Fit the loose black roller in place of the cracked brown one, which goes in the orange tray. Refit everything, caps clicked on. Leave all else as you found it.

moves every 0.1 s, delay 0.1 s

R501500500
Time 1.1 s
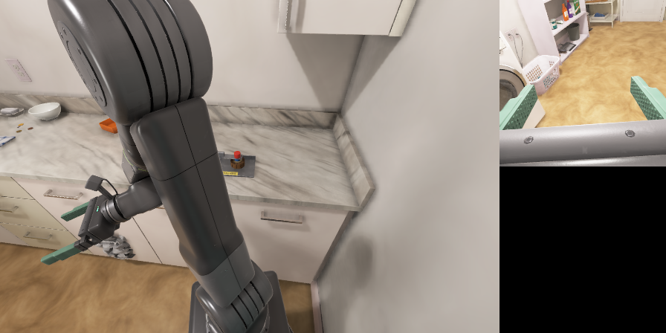C540 R384606312410525463464507593110e472509303

B501502500
B504508500
B508516500
B512524500
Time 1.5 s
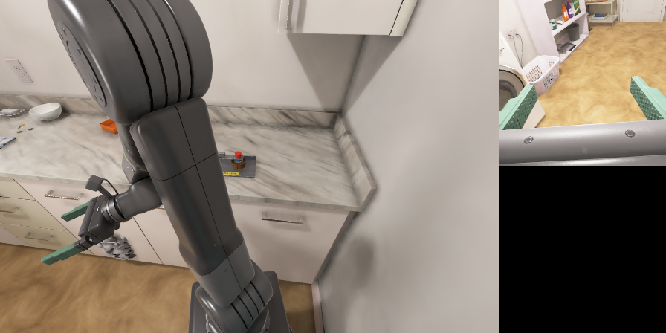C540 R384606312410525463464507593110e471509304

B516531500
B519538500
B522544500
R499500500 B524549500
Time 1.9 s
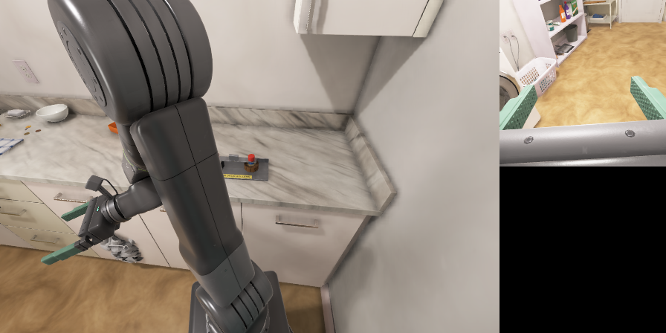C540 R384606312410525463464507593110e472509304

B527553500
B529556500
B530559500
B531561500
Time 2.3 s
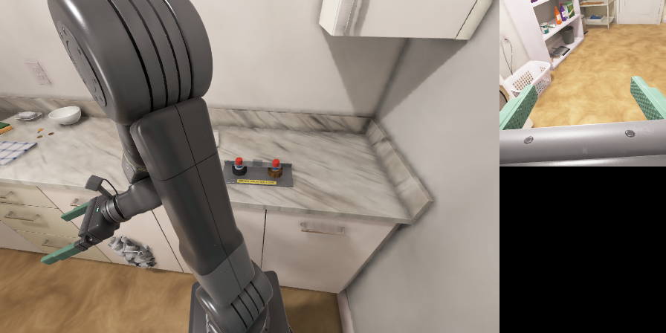C540 R384606312410525463464507593110e476509302

B531562500
B531562500
B530560500
B529557500
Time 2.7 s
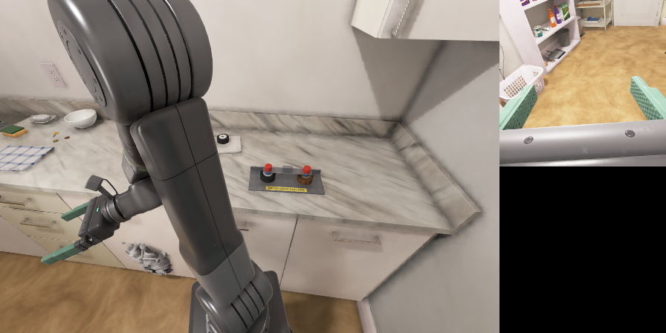C540 R384606312410525463464507593110e472509303

B527554500
B525550500
B523545500
B520539500
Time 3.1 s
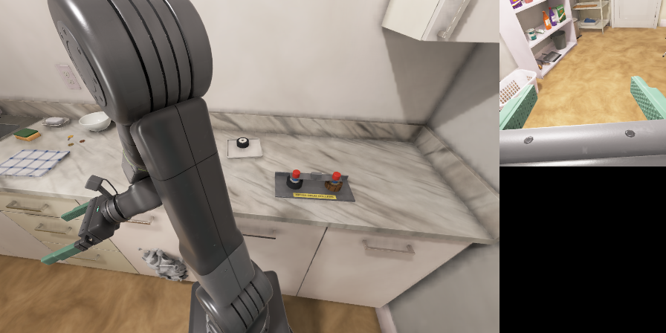C540 R384606312410525463464507593110e473509303

B516532500
B512525500
B509518500
B505511500
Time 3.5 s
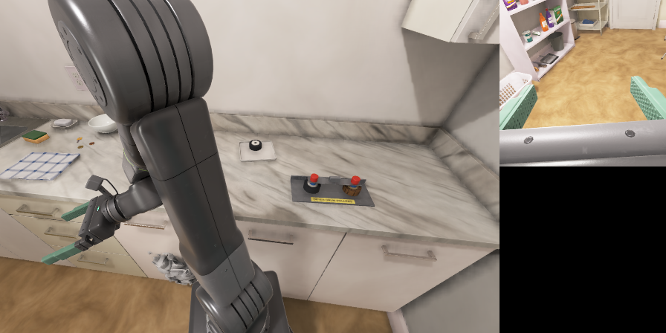C540 R385606312410525463464507593110e473509303

hold
hold
hold
hold
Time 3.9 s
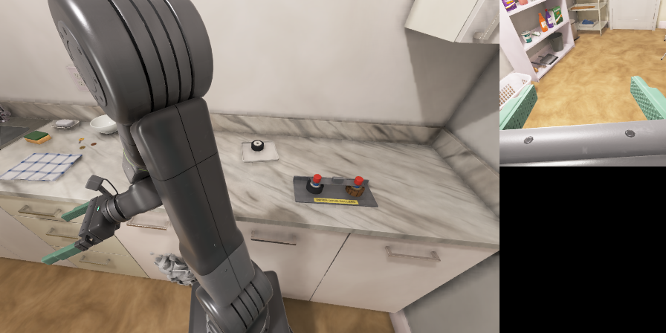C540 R384606312410525463464507593110e472509303

hold
hold
hold
R513500503504498498500
R527500507507495495460
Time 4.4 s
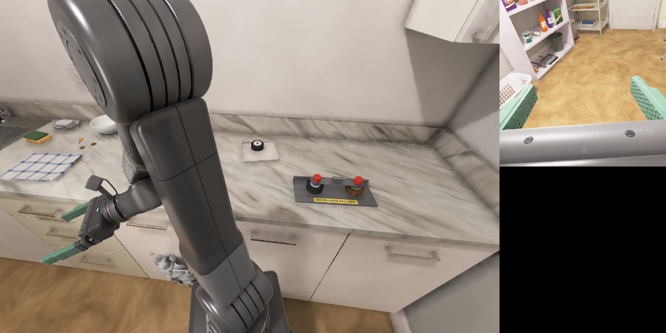C540 R385606312411526463463506593110e474509302

R541499511509494494460
R551500514510494493460
R556500515511493492500
R556500515511493492460
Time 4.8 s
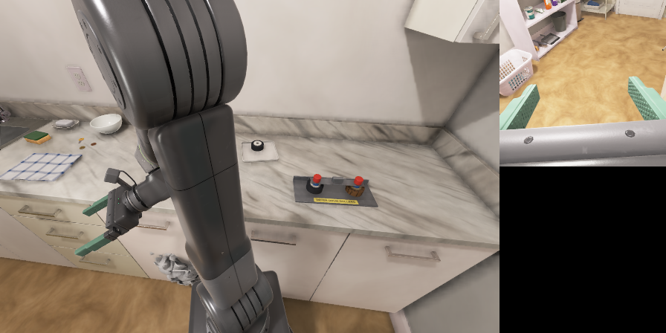C540 R404606318417539460455497590083e485507294

R556500515512492491476
R556500516513492490500
R556500516513491490500
R557501516513491490500
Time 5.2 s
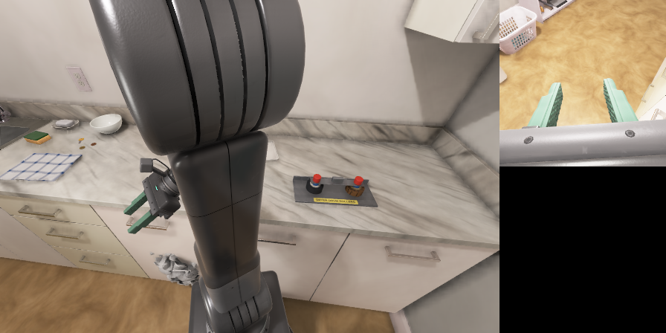C540 R428606325428557460445488582048e491506284

R557501517514491490500
R557501517515490489500
R557500517515490489500
R557500518515490489500
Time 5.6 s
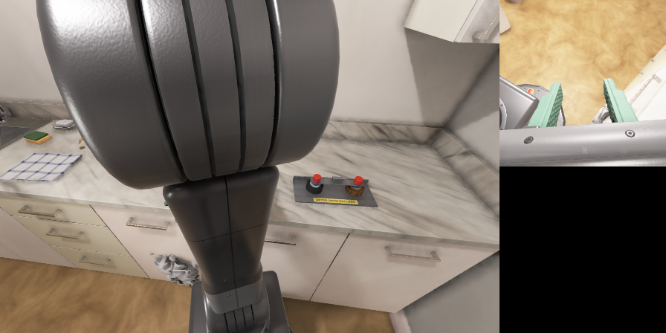C540 R456606333445576466430480568048e492507277

R557500518515490489500
R557500518515490489500
R557500519515491489500
R557499519515491489500
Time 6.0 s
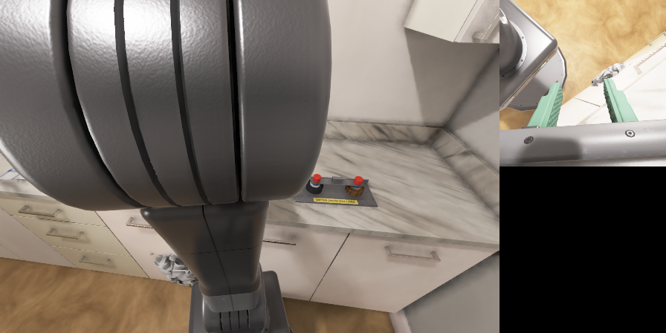C540 R478606340459588477419477555048e490507274

R557499519515490489500
R557498519514490488500
R557498520514491489500
R557498520514491489500
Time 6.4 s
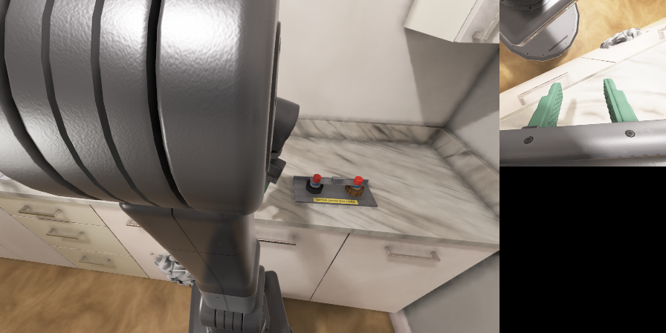C540 R502605349476597492410480538048e487507276

R557498519514491490500
R557497519513491490500
R557497520512492490500
R556497520512493491500
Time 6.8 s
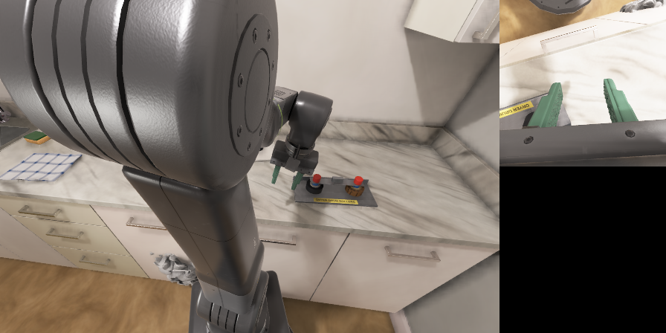C540 R527604357489599510403487522048e487506283

R556497519512493491500
R554497518511493492500
R545497516510494493500
R533498512508495493500
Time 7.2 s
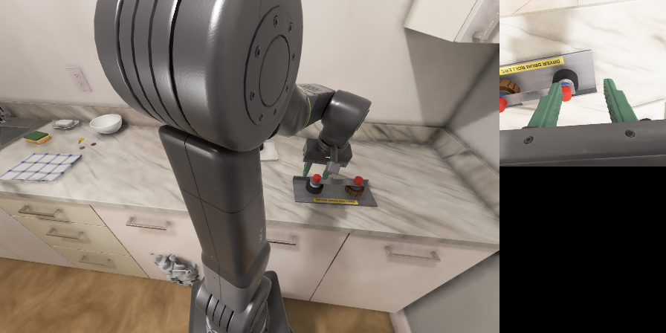C540 R551603365498597526401495511048e493506292

R517498507505497495500
hold
hold
hold
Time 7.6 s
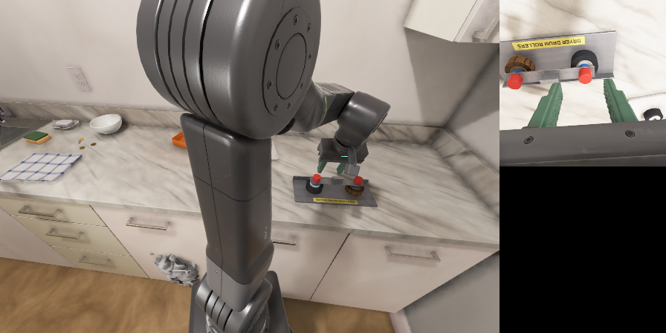C540 R557603368502595531400500507048e494507293

hold
hold
R500506508
R500513518
R501522528
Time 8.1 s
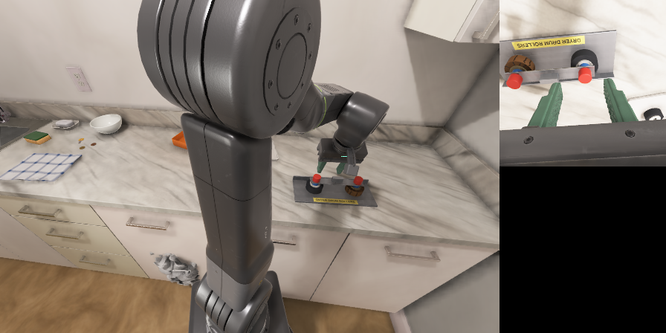C540 R557605370502595532400500507048e496507297

R501527533
R501526529
R500519519501500500500
R499510508
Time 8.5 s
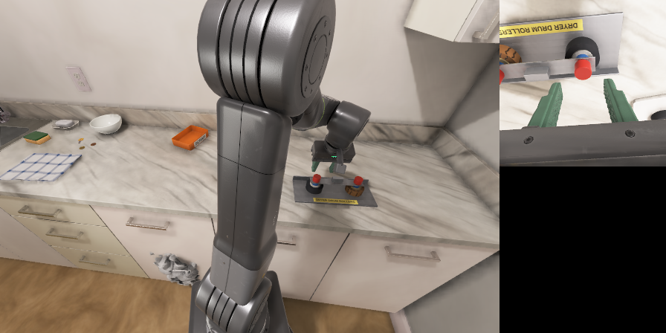C540 R558616382502595531400500507048e503509308

hold
hold
hold
hold
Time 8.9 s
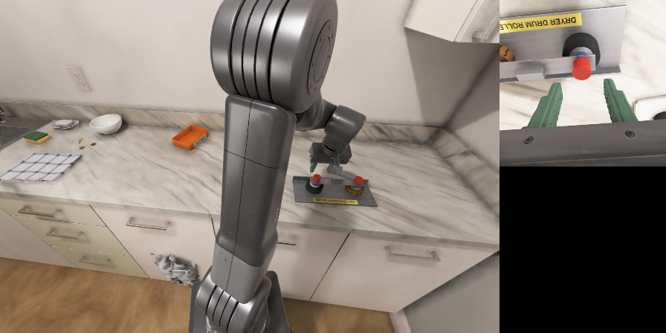C540 R558617384502595532400500507048e503510309

hold
hold
R499499499
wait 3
R500502502499500500500
R500506505
R500511506498500500500
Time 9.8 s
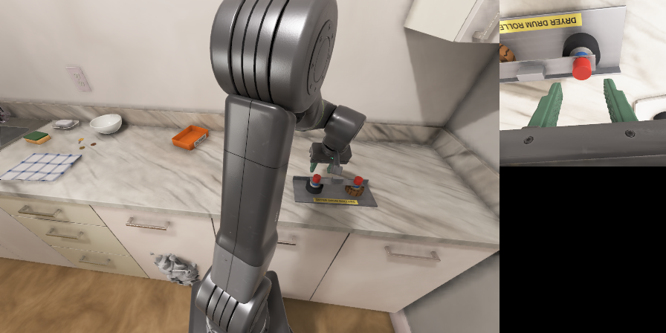C540 R558618385502595531400500507048e504510311

R500513504498500500500
R500508502
R499502500
hold
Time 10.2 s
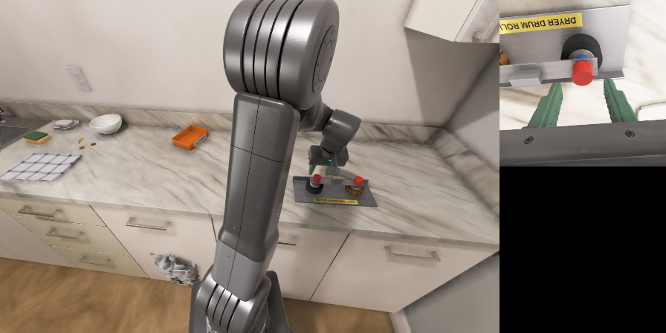C540 R558622386502596529400500507048e505511314

hold
R500510499
R500521499
R499523499
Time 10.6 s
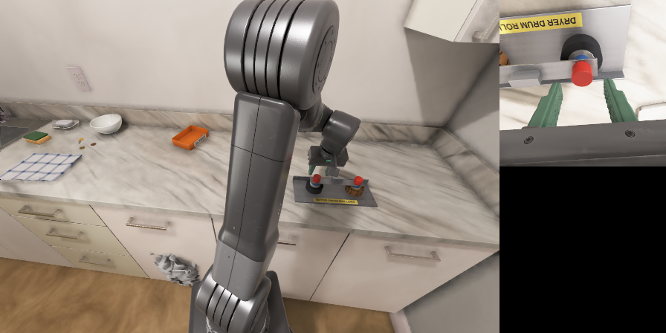C540 R558625386502596529400500507048e507512317

R499517499
R499508499
R499502499
R499502499500500500460
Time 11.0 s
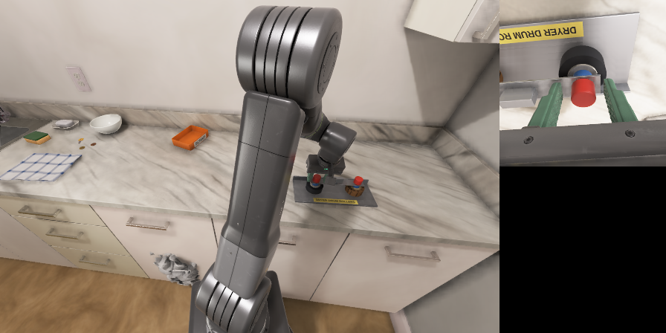C540 R558631386502596529400500507048e508513319

R499502499500500501460
R499502499500500501460
hold
R498502499499500500460
